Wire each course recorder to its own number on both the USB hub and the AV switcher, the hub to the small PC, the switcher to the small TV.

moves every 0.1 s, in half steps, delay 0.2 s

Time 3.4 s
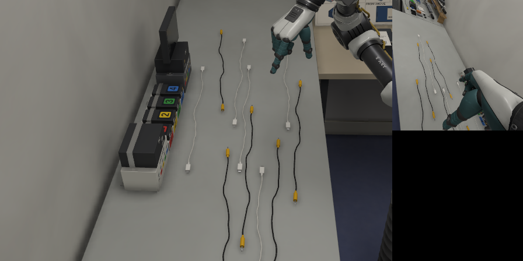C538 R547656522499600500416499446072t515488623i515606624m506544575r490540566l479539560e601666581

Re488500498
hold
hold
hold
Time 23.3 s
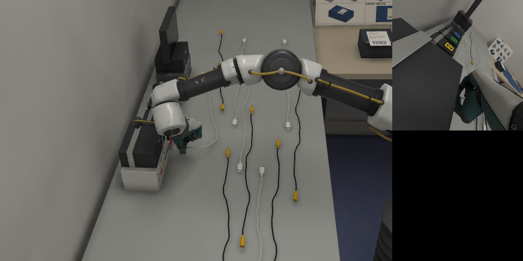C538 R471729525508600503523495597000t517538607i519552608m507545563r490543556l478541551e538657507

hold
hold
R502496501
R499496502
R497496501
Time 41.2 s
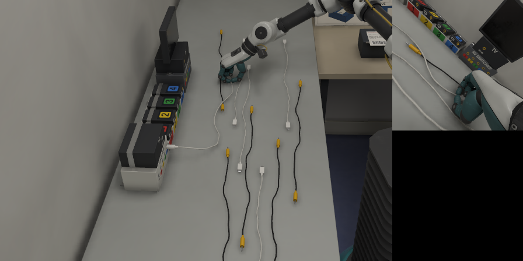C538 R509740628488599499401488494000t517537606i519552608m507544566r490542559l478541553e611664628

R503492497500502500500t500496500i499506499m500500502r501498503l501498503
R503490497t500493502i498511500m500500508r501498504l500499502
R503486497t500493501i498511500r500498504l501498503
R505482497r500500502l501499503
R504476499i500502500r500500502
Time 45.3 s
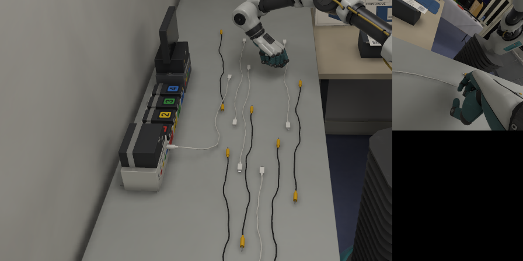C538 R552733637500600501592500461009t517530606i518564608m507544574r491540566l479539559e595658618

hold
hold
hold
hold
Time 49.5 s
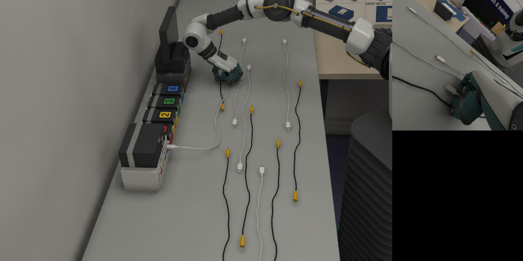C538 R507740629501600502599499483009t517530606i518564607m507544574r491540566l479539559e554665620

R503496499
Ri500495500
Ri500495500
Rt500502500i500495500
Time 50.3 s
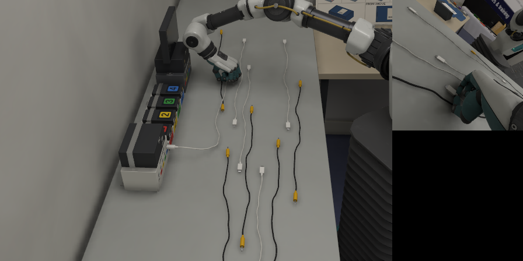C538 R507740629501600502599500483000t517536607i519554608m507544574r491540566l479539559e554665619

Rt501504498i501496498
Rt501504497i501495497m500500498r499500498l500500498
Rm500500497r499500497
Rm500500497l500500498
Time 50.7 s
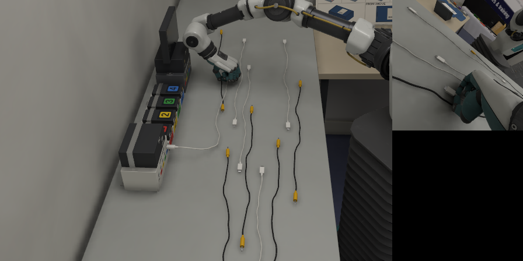C538 R507740629501600502599499483000t517538607i519553608m507544574r490541566l479539559e554665619

Rm500500498r500500498l500500498
hold
Rm500500499
R504494499
R504488499m500499500
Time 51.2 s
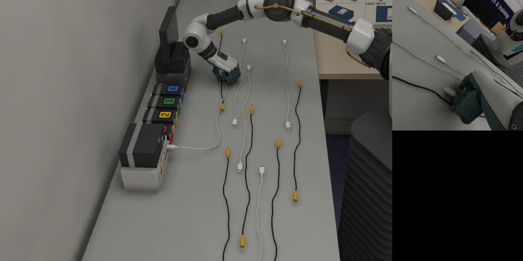C538 R507740629501600502599500483000t517537606i519552607m507544570r490540562l478539556e554665619

R503480497500494500500r500500501l501500501
R502470494499480502500m499500501
R501468492499462502500
R499470489499448504500
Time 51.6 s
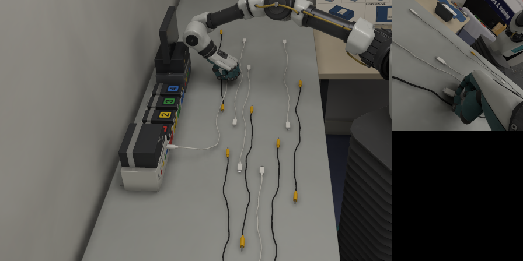C538 R507738629500600501599500488000t517537606i519552607m507543570r490540563l479539557e554663619

R497478489497440501500
R495482488497438501500
R497486491497436501500
R495486490497436501500
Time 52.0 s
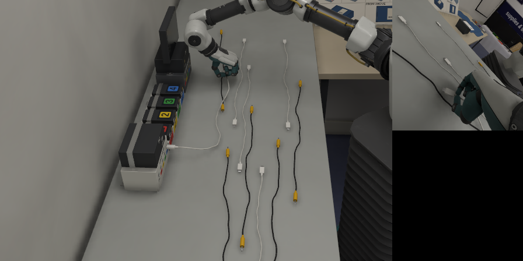C538 R506733627499600499596501527000t517537606i519552607m506544571r490540563l479539557e555656617

R497488491497436501500
R495490488497436501500
R497492491496442499500
R497492491498452499500
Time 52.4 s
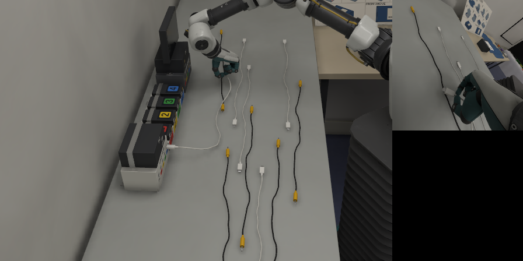C538 R505732625499600497575503566000t517537606i519552607m506544571r490540563l479539557e558650617

R500494494498468499500
R501494496500484500500
hold
hold
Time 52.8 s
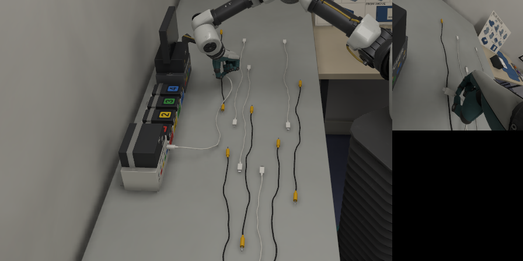C538 R504731624500600495557504582000t518537606i519552607m506544571r490540563l479539557e560648618

hold
B500500505
B500501519
B500501538
B500501551
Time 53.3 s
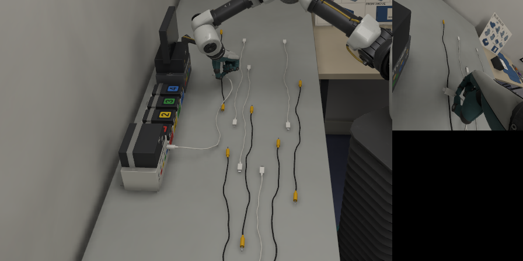C538 R502731621501600495555504584000t518537606i519552607m506544571r490540563l479539557e558648616

B500501552
B500502543
B500501524
Rt501505498i501495498
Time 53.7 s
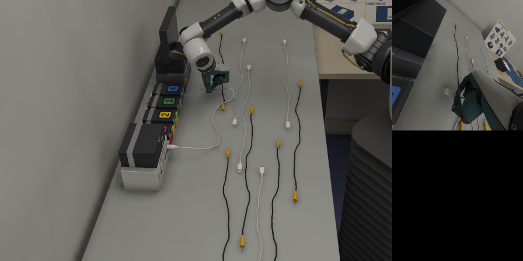C538 R492731599501600496543503590000t517537606i519552607m506544571r490540563l479539557e548648601

hold
Rt501507497i501494497r500501499
Rt501508496i501493496m500500499l500500499
hold
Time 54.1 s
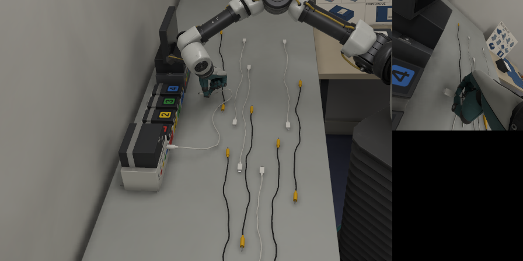C538 R492731597501600495542504591000t518537607i519551608m506544571r490540563l479539557e548648600

Rt501509495i502492495
hold
Rt501510494i502491494r500500499
hold
Rt501512494i502490494m500500499l500501499
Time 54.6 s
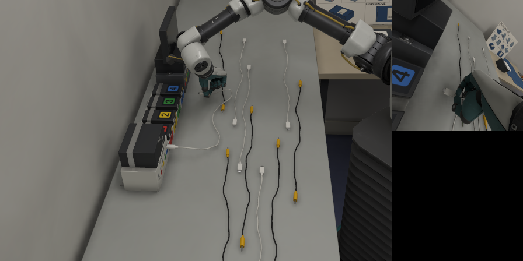C538 R492731597501600496542503591000t517537607i519551608m506544570r490541562l479539556e548648600

hold
R510488495500490500500t502513493i503489493
R518478489503476499500t502514492i503488492
R505474485503462497500i503487491m500500499r500500499
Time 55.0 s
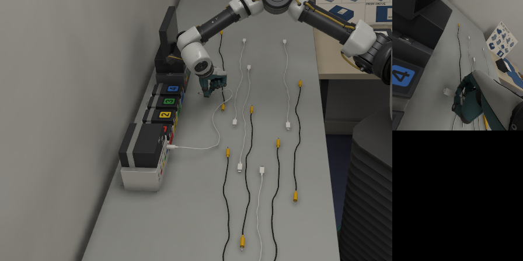C538 R492731597501600496541503591000t517538607i519551608m506544569r490541561l478540555e548647601

R476480484504456495500
R451494490504464495500t502515491i503486490
R444506497503480499500
R461508502t502516490i503485489l501500499
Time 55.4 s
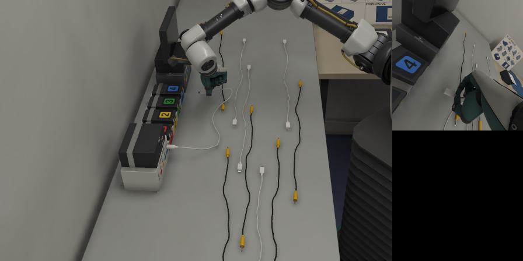C538 R490728594505600498517501599000t517538607i519551608m506544568r490541561l478540555e548644597

R485502501t502517489m500500499
Ri503484488r500501499
R504494499t503518488
Rt503519488i504483487
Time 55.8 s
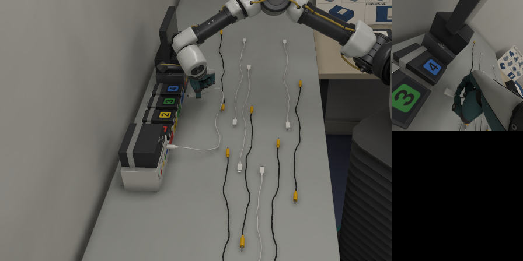C538 R483730594505600499512500599000t517538607i520551608m506544568r490541560l479540554e546646593

hold
Rt503520487i504482486m500500499
hold
Rt503521486i504481485r500500499l500500499
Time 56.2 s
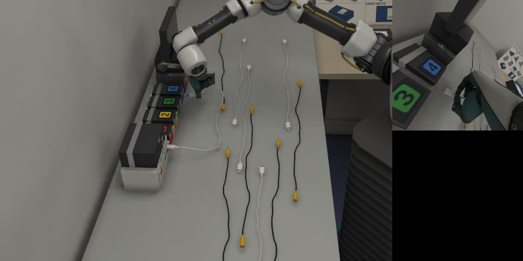C538 R483729594505600499512500599000t517538607i519551608m506544567r490542560l479540554e546646593

hold
Rt504522485i505480484
R502496501500502500500
R496496505495508503500t504523484i505479483m500501499r499500499
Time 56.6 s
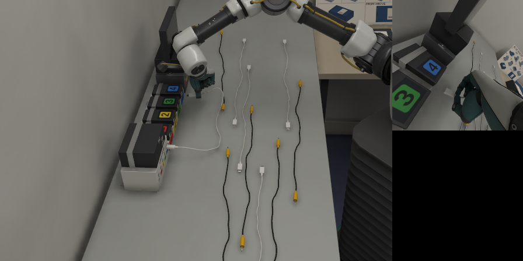C538 R483729594505600499512500599000t517538607i519551608m506544566r490542559l479540553e546646593

R491496508492514506500
R489496509489518509500t504524483i505479482l500501499
R491496508491516508500t504524482i505478481r500501499
R492496504494510504500
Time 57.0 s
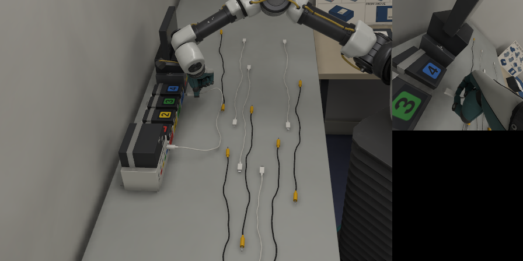C538 R480729596501600493521507597000t517538607i519551608m506545565r490542558l478541553e545647595

R496496501t505525481i506477480m500500499
hold
Rt505526480i506476479
Rt505527479i506476478
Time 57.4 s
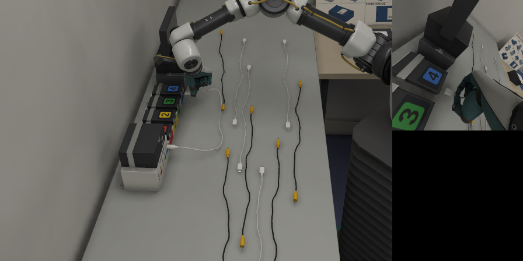C538 R479729596499600492524508597000t517538607i519551608m506545565r490542558l478541552e545648595

hold
Rt505528477i507475476m500500499r500500499l500500499
R502496501
R500496500499500502500
R498496499t505529476i507474475
R498494499
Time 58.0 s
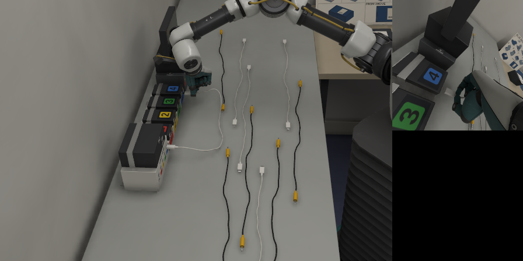C538 R479729596499600492524508597000t517539607i519551608m506545564r490542557l478541552e545648595

R498494499t506530474i508473473m500500499r500501499
R498496499
R498496499
R497496501
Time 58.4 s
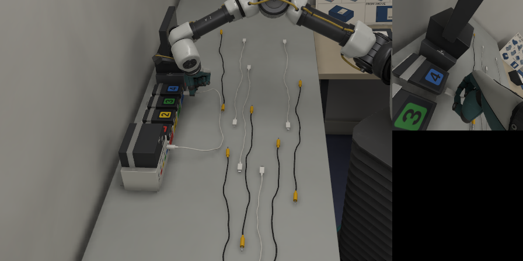C538 R478729596499600491524509597000t517539607i519552609m506545563r490543556l478541551e544649594

hold
hold
hold
R496496501
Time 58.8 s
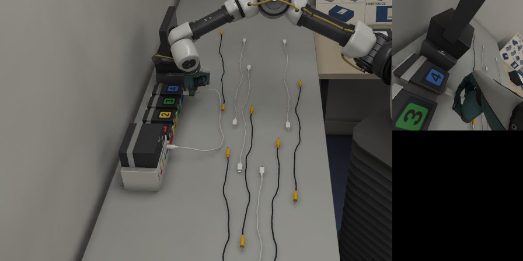C538 R477729596499600491524509597000t517540607i519552609m506545563r490543556l478541551e544649594

R492496499
R490496499
R490496499
R489496501
R489496501
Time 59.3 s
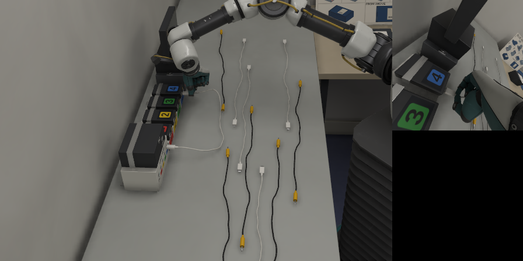C538 R477729596499600492524508597000t517540607i519553609m506545563r490543556l478541551e543650592

R489496501
R491496501
R491494501
R489494501
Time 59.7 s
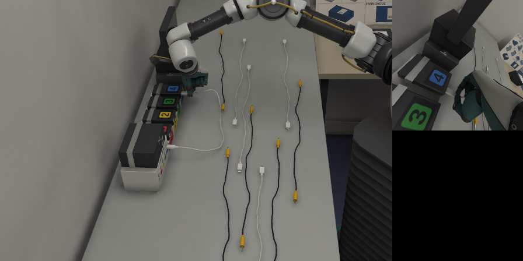C538 R476729596499600492524508597000t517540607i519553609m506545563r490543556l478541551e543650592

R487496500
hold
R487496502
hold
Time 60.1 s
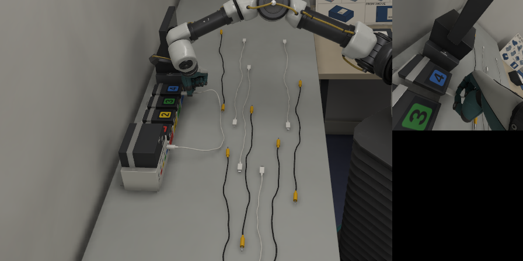C538 R476729596499600491524508597000t516541607i519553609m506545563r490543556l478541551e542651591

hold
R498498499
R498496499t507528475
R500496500t505521482i506478481m500500502r500499502l501500501
R503496499t502506494i501494493m500498507r500498506l501498503
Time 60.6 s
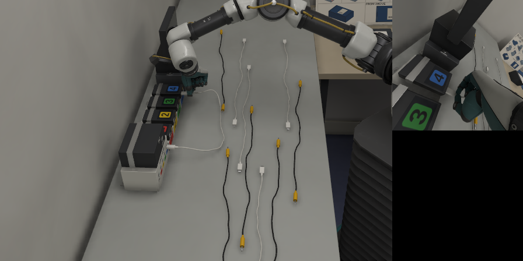C538 R476729596499600492524508597000t517541607i519553609m506545563r490543556l478541551e543650592

R504496499t501493499i499508498m500500507r500498505l501497506
Rt501490500i499510499m500500505r500498507l500499506
R506494500t501489502i499511501m500500502r500499505l500500504
R509494499t500495501i499505501m500500502r500499503l500500503
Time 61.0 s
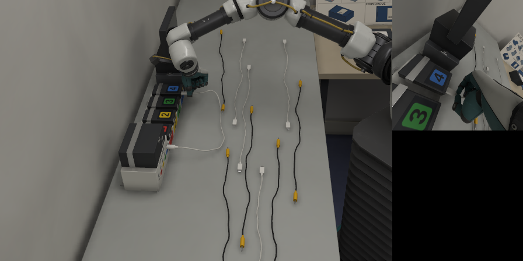C538 R476729596498600492524509597001t517536606i518559607m506544570r490540562l479539557e543650592

R509492499i500500501m500500504r500500501
R507490498t500501499i500498500
R506484500
R509474499
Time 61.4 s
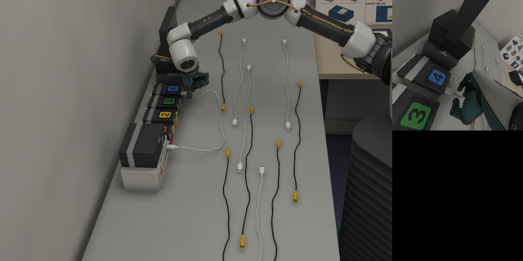C538 R477729595499600492524509597007t518531607i518563608m506544574r490540566l478539560e544649593

R520458498
R530448497
R526460498
R513480498
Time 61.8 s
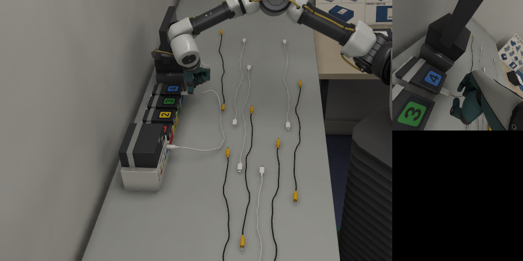C538 R480721595498600491524509597007t518531606i518563608m506544574r490540566l478539560e547645596

hold
hold
hold
R509492490502486501500
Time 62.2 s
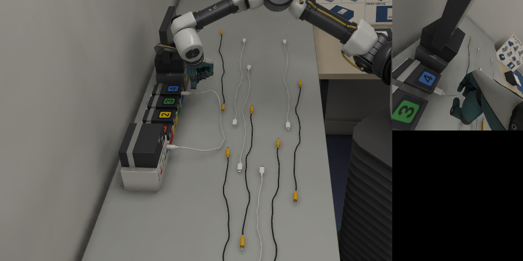C538 R481720595499600492524509597007t518531606i518563608m506544574r490540566l478539560e548644596

R513492479501472503500
R515494465501456503500
R513500460503448505500
R512506456503440505500
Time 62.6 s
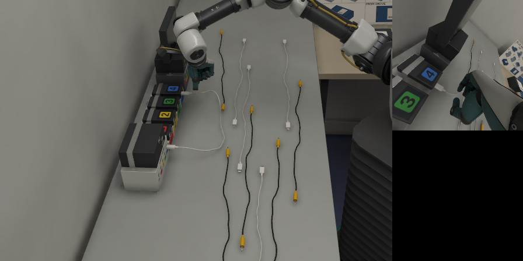C538 R482720590499600492503508600007t518531606i518563608m506544574r490540566l478539560e550641598

R512508458503440505500
R510508457500440506500
R510508457500440506500
R510510457500438506500
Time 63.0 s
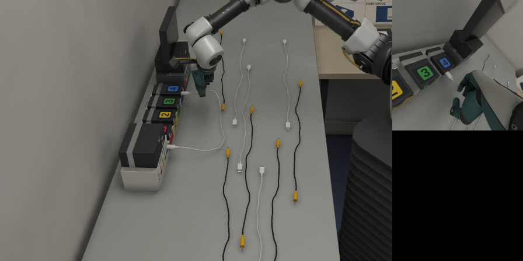C538 R484722583499600493467506594007t518531606i518563608m506544574r490540566l478539560e554638601

R510510457498440506500
R510512457498440506500
R510512457498440506500
R509512459498440506500
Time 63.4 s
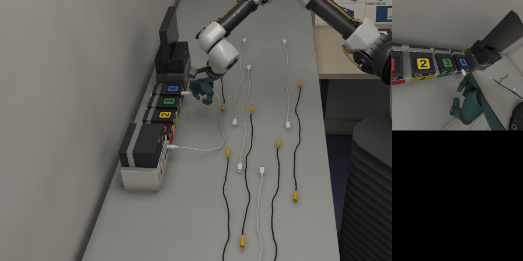C538 R485725574498600492431504572007t518531606i518563608m506544574r490540566l478539560e557638606

R507512458496440505500
R507514458496440505500
R507514458496440505500
R507514458496442505500
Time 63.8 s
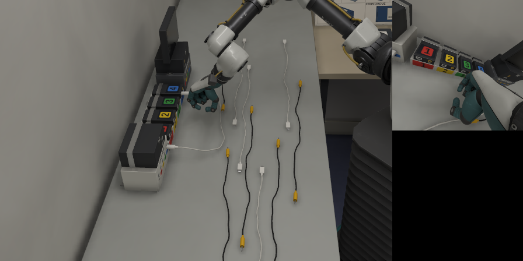C538 R486728566498599490408502538007t518531606i518563608m506544574r490540566l478539560e559642613

R507516460495444503500
R507516466495452503500
R504514474495462503500
R503506484497480501500
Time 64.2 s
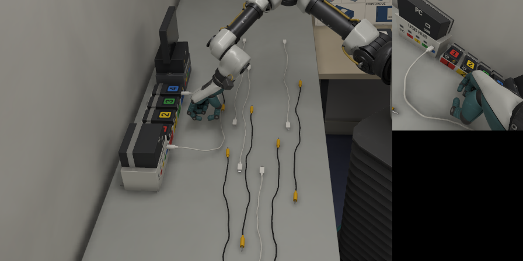C538 R487732558501599487400501501007t518531606i518563608m506544574r490540566l478539560e559650619

hold
hold
R504496499499500502500
hold
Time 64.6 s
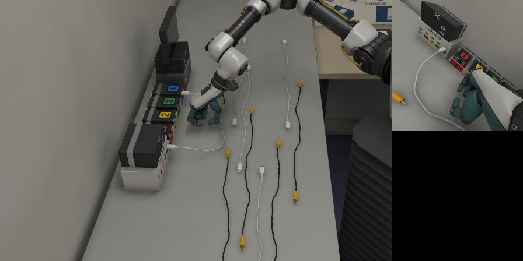C538 R487733556502599486400500492007t518531606i518563608m506544574r490540566l478539560e559651619

hold
hold
B497499495
B490497480
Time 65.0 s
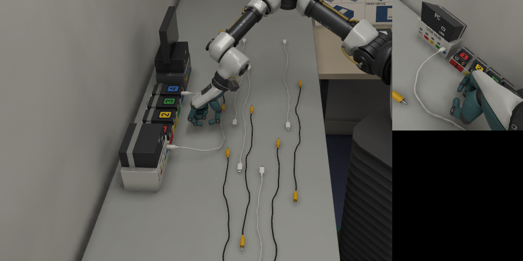C538 R487733556501599486400500491007t518531606i518563608m506544574r490540566l478539560e559652620

R503496503500500500500 B480494462
B472492449
B470491447
B475493455
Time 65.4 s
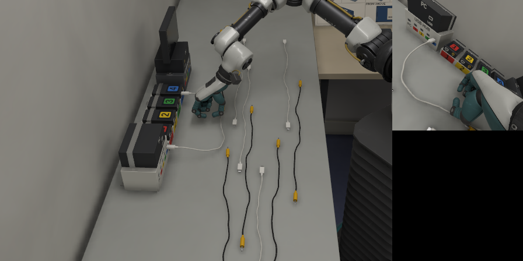C538 R496733581500599486400500503007t518531606i518563608m506544574r490540566l478539560e572653634

B486496474
hold
hold
hold
